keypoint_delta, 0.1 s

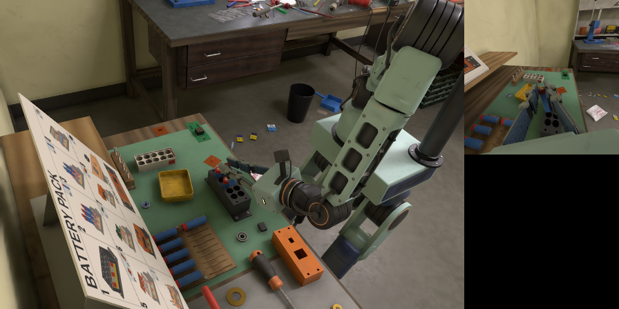R 64 640 664, -65 33 69, 66 -20 72, 17. Base. Camera 795, 7 67 74, 99 -11 0

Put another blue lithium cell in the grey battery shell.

R508508505520447541519457521 B500500500
